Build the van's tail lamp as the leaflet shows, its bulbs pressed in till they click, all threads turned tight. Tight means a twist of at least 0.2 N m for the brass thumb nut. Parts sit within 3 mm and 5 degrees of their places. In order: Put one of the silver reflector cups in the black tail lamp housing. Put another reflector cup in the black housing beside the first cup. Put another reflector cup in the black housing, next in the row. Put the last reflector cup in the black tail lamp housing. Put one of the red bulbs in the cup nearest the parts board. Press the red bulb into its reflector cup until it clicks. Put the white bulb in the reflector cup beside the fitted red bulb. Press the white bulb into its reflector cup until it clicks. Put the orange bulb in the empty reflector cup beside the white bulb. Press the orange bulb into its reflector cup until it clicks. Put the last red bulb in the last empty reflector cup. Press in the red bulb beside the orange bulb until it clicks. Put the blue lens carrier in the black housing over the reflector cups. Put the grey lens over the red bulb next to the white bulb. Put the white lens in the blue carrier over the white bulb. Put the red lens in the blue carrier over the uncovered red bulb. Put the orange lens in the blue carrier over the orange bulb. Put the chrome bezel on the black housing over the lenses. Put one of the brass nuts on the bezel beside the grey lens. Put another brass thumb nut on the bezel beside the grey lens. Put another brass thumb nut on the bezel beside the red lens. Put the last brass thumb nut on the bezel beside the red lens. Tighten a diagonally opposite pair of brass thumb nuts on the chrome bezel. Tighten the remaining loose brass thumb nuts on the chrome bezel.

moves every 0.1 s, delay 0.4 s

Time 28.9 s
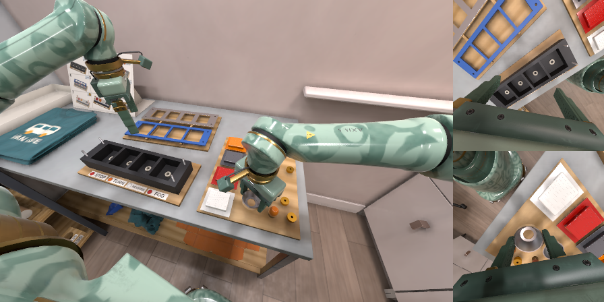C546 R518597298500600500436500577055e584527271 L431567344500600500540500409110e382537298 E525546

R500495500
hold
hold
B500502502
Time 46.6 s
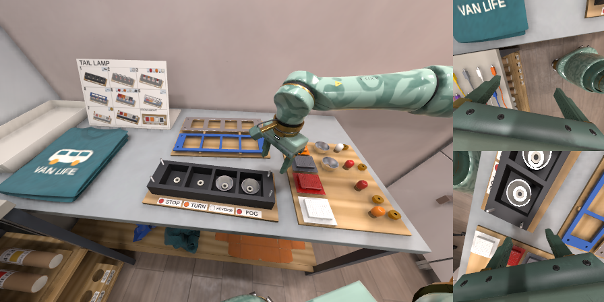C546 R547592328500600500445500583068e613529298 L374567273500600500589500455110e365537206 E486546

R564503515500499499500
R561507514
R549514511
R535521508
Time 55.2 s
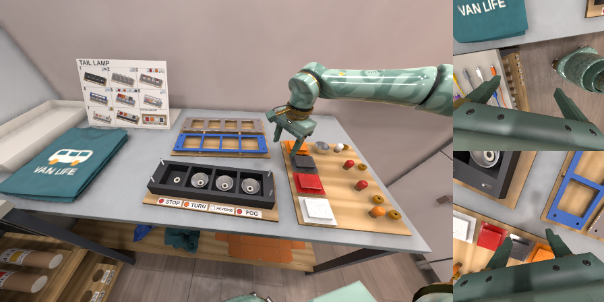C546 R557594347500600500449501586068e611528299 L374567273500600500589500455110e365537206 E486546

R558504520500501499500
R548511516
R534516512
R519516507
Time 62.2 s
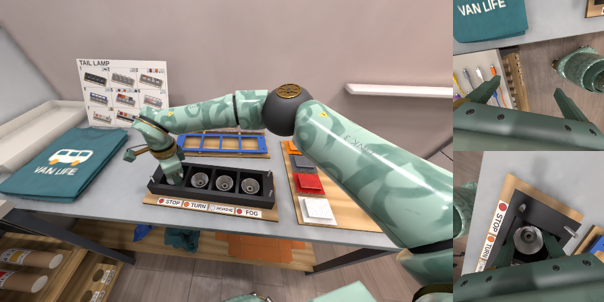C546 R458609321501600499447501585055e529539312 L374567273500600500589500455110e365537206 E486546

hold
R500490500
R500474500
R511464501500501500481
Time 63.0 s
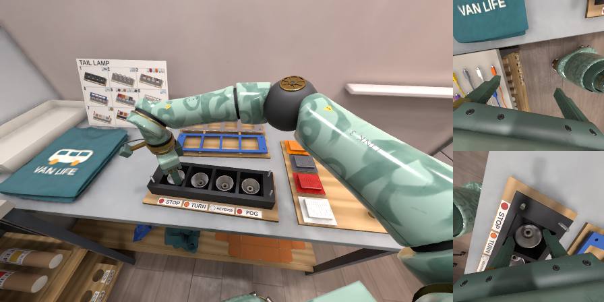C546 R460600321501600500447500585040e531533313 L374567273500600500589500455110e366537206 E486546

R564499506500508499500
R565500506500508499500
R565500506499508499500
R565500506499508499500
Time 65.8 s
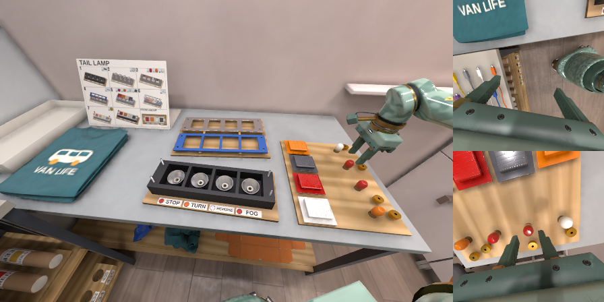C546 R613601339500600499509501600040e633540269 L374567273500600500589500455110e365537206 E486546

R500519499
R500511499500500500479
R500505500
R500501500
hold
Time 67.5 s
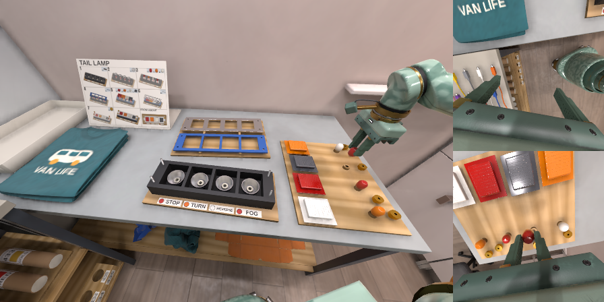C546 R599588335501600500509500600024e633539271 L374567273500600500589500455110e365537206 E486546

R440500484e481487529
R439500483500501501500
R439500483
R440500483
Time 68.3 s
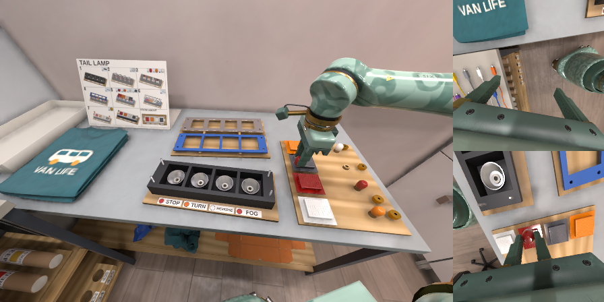C546 R548586321502600500512499599024e615528295 L374567273500600500589500455110e365537206 E486546

R466515490
R482515494e482505509
R493511498
R499507499
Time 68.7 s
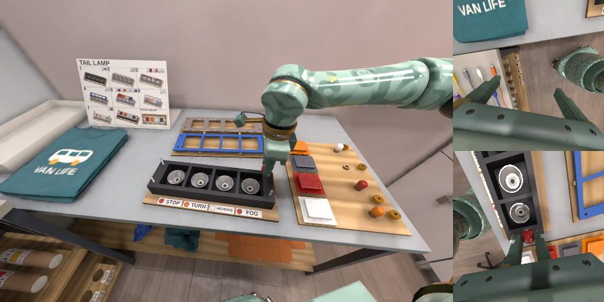C546 R524588314502600500513499599024e596527309 L374567273500600500589500455110e366537206 E486546

R500504500
hold
hold
hold
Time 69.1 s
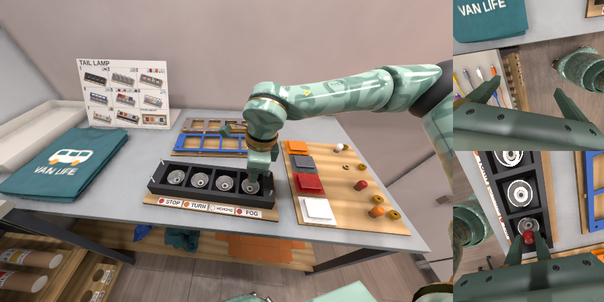C546 R519593313501600500513500599024e591529312 L374567273500600500589500455110e365537206 E486546

R501511499
R501522499
R500523500
R500518500
R501512499
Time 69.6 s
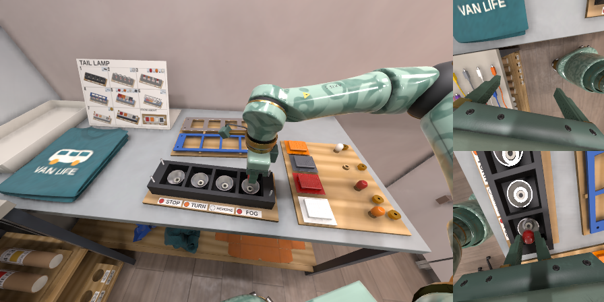C546 R519594313501600500513500599024e591530312 L374567273500600500589500455110e365537206 E486546

R501508499
hold
hold
hold
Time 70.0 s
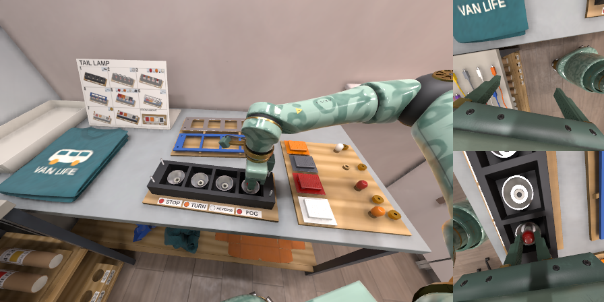C546 R519604313501600500513500599024e591535312 L374567273500600500589500455110e365537206 E486546

R500499500500500500510
hold
hold
hold
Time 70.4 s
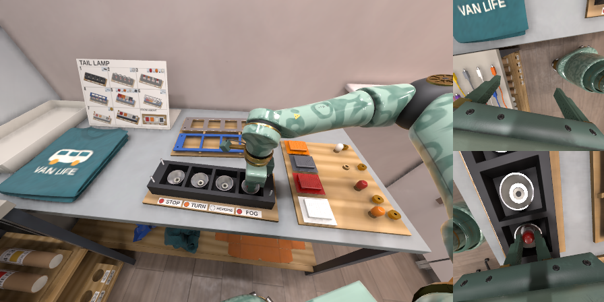C546 R519605313501600500513500599024e590535313 L374567273500600500589500455110e365537206 E486546

R500496499
R500490499
R500487500
R500490500
R501495499
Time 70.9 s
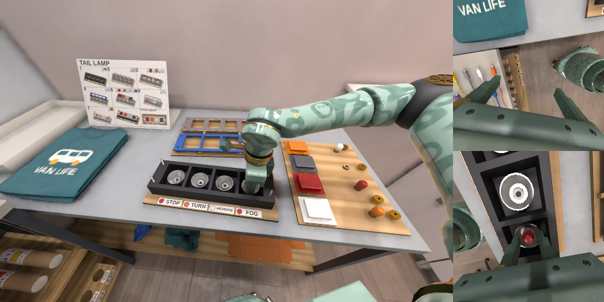C546 R519605313501600500513500599034e590535313 L374567273500600500589500455110e365537206 E486546

R501498499
R500499500
R500499500500500500466
hold
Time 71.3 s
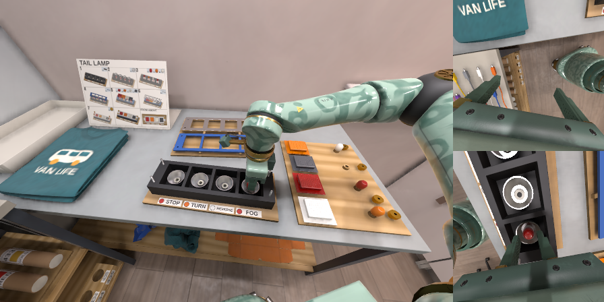C546 R519601313501600500513500599034e591533312 L374567273500600500589500455110e365537206 E486546

hold
hold
R500500500
R500503500
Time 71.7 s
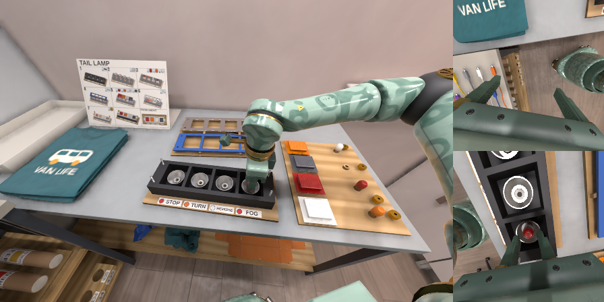C546 R519600313501600500513500599013e591533312 L374567273500600500589500455110e365537206 E486546

R500506499
R500507499
R500506499
hold
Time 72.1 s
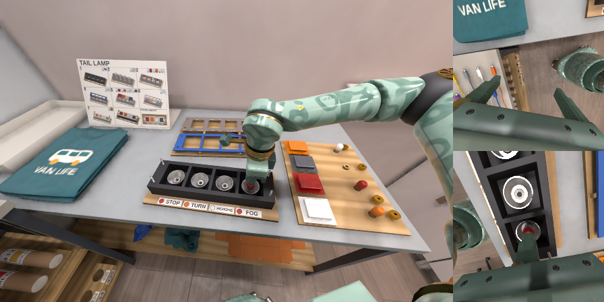C546 R519601313501600500513500599000e591533312 L374567273500600500589500455110e365537206 E486546

hold
R501504500
hold
hold
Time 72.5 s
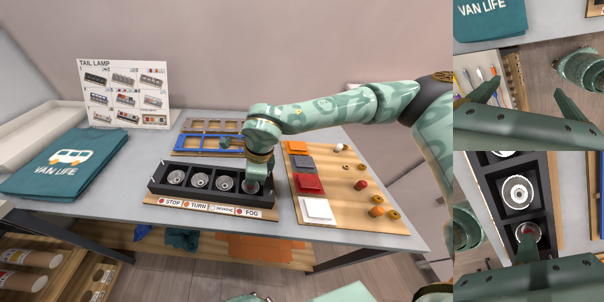C546 R519603313501600500513500599000e591534313 L374567273500600500589500455110e365537206 E486546

R500507499
R500510499
R501513500
R501515500
hold
R500501501500500500510
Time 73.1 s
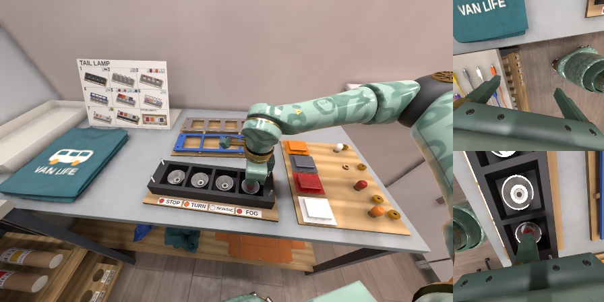C546 R519603313501600501513499599000e590534313 L374567273500600500589500455110e365537207 E486546

R500501501500500500505
hold
hold
hold
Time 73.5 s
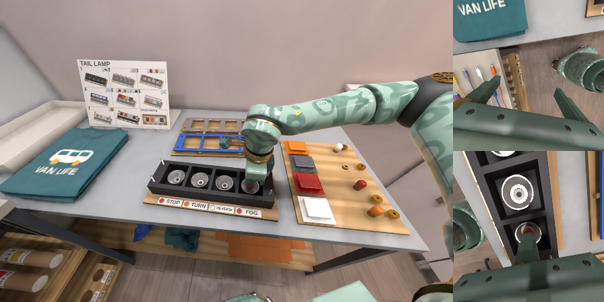C546 R519603314501600501513499599000e590534313 L374567273500600500589500455110e365537207 E486546

R502486499
R506473500500500500540
R523474509500501500500
R541484519499502500500
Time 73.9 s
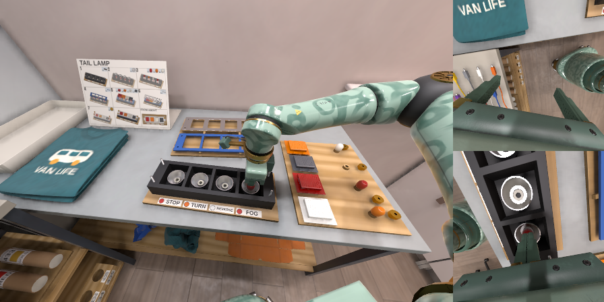C546 R519603314501600501513499599000e590534313 L374567273500600500589500455110e365537206 E486546

R551493525499502500500
R553497525500502500500
R552499525500502499500
R552500525500502499500
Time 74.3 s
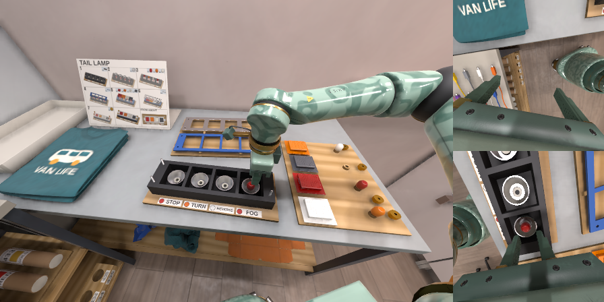C546 R526594316501600501514499599040e600529307 L374567273500600500589500455110e366537206 E486546

R553500526500503499500
R554500526
R554500526500502499500
R553500526500503499500
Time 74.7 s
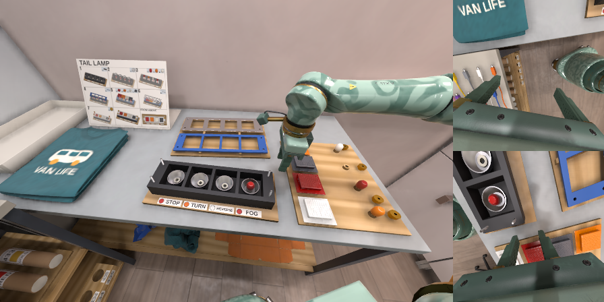C546 R549593328500600500517500599040e616531295 L374567273500600500589500455110e365537206 E486546

R553500526e509500488
R553500525500502499500e505499493
R554500526500503499500e502500497
R553501526e499500502
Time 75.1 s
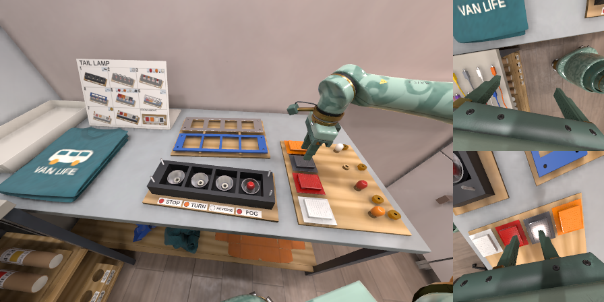C546 R571593339500600499521501598040e623533287 L374567273500600500589500455110e365537206 E486546

R552502526501502499500
R550505525501503499500
R539512519
R526517513
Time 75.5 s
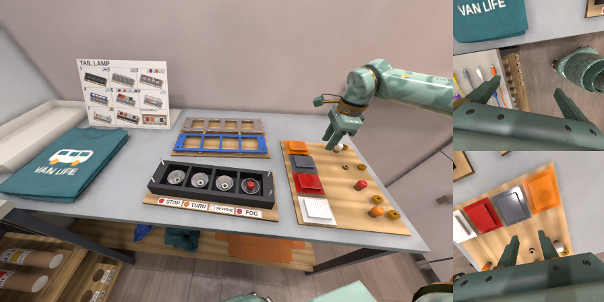C546 R594593350500600498524502597040e624533285 L374567273500600500589500455110e365537206 E486546

R513515507
R504510502
R500506500
R500504500
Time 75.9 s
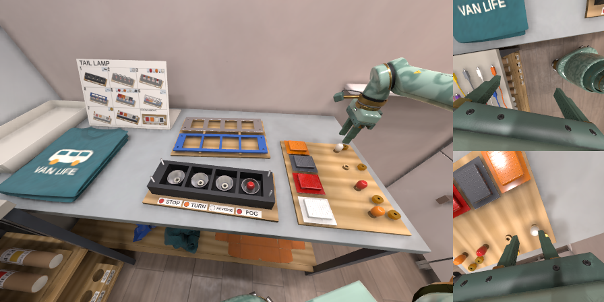C546 R613597359500600498527502596040e622535289 L374567273500600500589500455110e365537206 E486546

R500501500500500500500
hold
hold
R499510500
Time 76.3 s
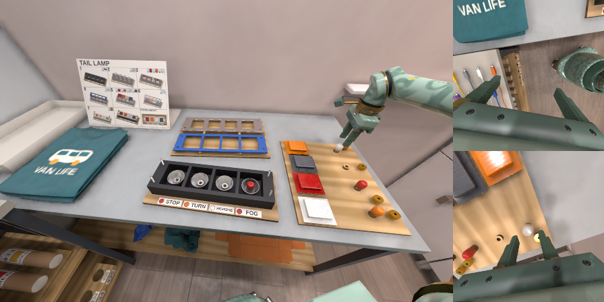C546 R615601361500600499527501596040e621536289 L374567273500600500589500455110e365537206 E486546

R499519500
R500517499
R500510499501500500479
hold
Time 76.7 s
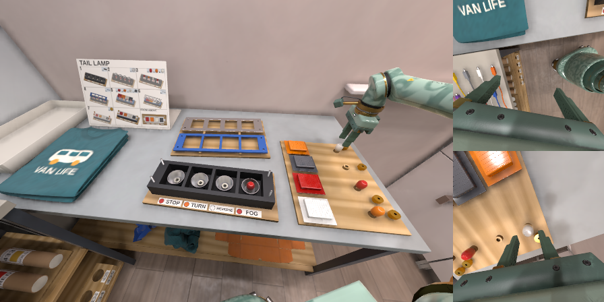C546 R615603361500600499527501596040e621536290 L374567273500600500589500455110e365537206 E486546

R500501500
hold
R500499500
R500494500500500500493
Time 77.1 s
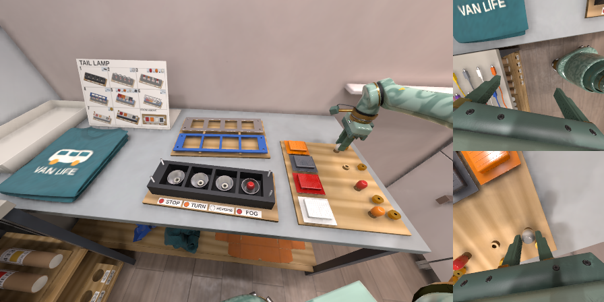C546 R614608361500600499527501596024e621538290 L374567273500600500589500455110e365537206 E486546

R500486500500500500504
R500474500
R497465498
R481465492
R462470485
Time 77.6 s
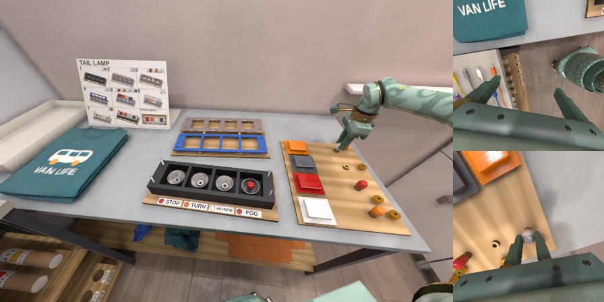C546 R614606361500600499527501596024e621537290 L374567273500600500589500455110e365537206 E486546

R451480481
R445489479500501500500
R443495478e497494504
R442498477
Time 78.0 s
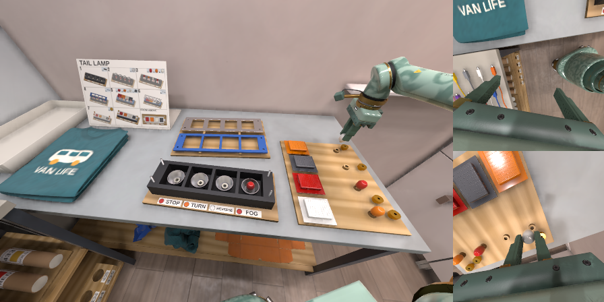C546 R606591358501600500527500596024e623533287 L374567273500600500589500455110e365537206 E486546

R443499478
R442500477499501501500
R441500477
R442500477
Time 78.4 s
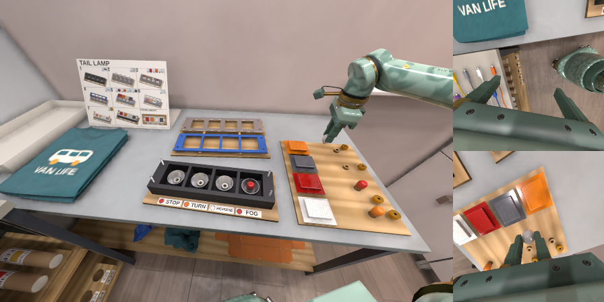C546 R582588348502600500528499596024e622531288 L374567273500600500589500455110e365537206 E486546

R442501478
R442501478
R442500477500501501500e467494525
R441500477
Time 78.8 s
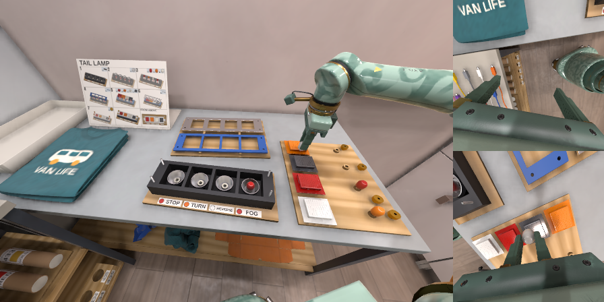C546 R558588338502600500529500596024e615529295 L374567273500600500589500455110e365537206 E486546

R442500477
R442501477
R442501478
R444501479499501501500
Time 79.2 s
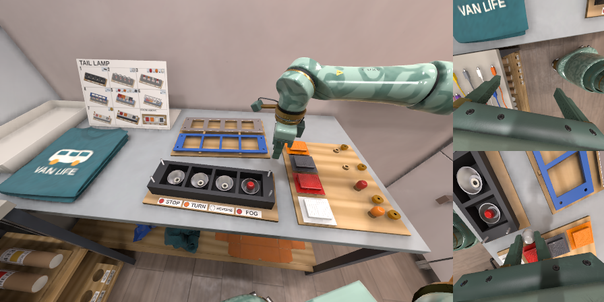C546 R533588329502600501529499596024e601527306 L374567273500600500589500455110e365537206 E486546

R453506481
R465510485
R481511492
R493510497
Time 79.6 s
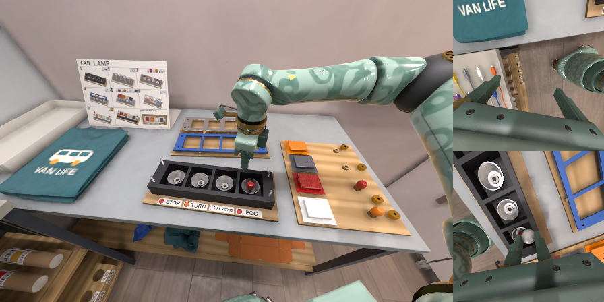C546 R509589320502600500530499595024e580527315 L374567273500600500589500455110e365537206 E486546

R499507499
R500504499
hold
hold
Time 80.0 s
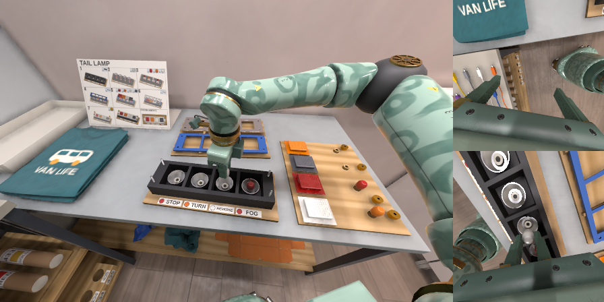C546 R499593316501600500530500595024e571530317 L374567273500600500589500455110e365537206 E486546

hold
R500511499
R500521500
R500523500
R500518500
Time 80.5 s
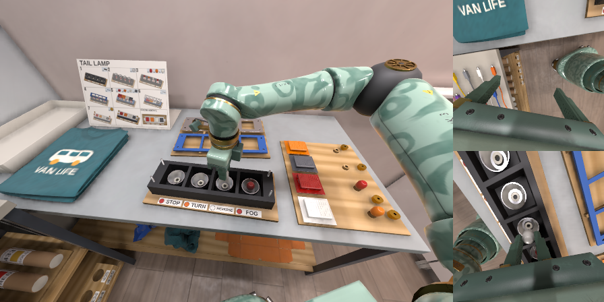C546 R499594316501600500530500595024e571531317 L374567273500600500589500455110e365537206 E486546

R500512499
R500507499
R500504499
hold
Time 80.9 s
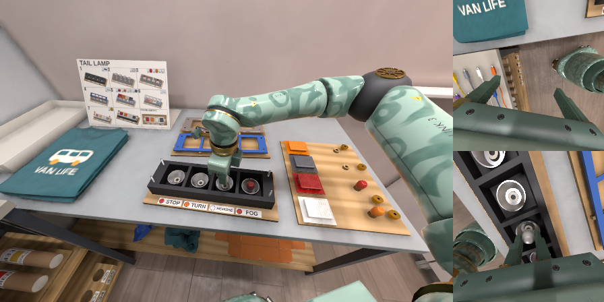C546 R499602316501600500530500595024e570536318 L374567273500600500589500455110e365537206 E486546

hold
hold
R500499500501500501510
hold
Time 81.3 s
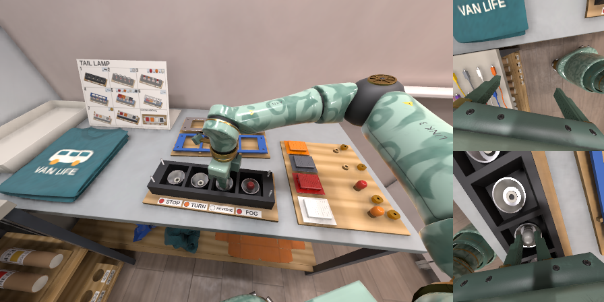C546 R499605316501600500530500595024e570537318 L374567273500600500589500455110e365537206 E486546

hold
hold
R501499499
R501493499
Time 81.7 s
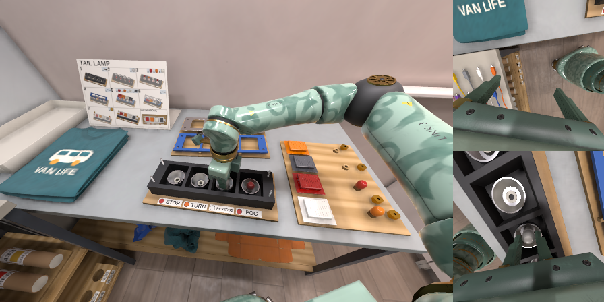C546 R499605316501600501530499595034e570537318 L374567273500600500589500455110e365537206 E486546

R500487499
R500488500
R500493500
R500497500
hold
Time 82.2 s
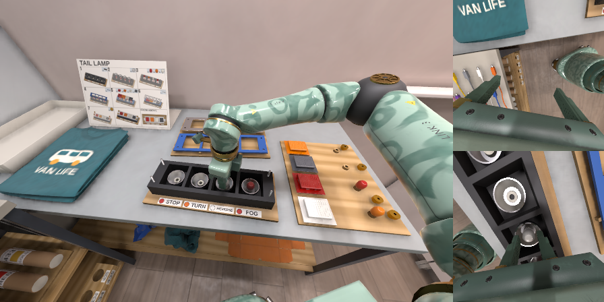C546 R499603316500600501530499595034e571536318 L374567273500600500589500455110e365537206 E486546

R500499499500500500466
hold
hold
hold
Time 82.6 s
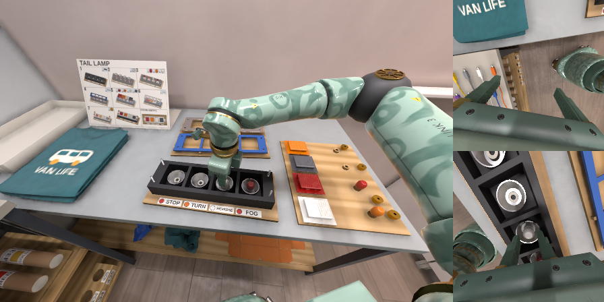C546 R499601316500600501530499595034e571535318 L374567273500600500589500455110e365537206 E486546

R501500500
R501502500
R500505499
R500507499
R500507500
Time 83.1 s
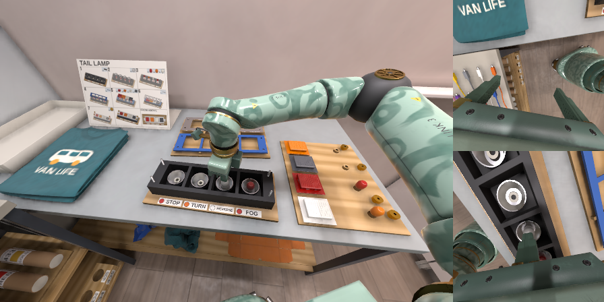C546 R499601316500600501530499595000e571535318 L374567273500600500589500455110e365537206 E486546

hold
hold
hold
R501507500
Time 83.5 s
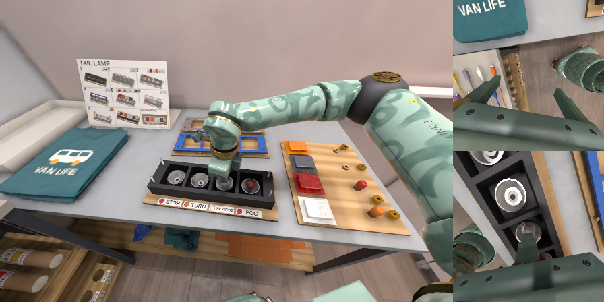C546 R499603316500600501530499595000e571536318 L374567273500600500589500455110e365537207 E486546

R501510500
R501512500
R501515500
hold
hold
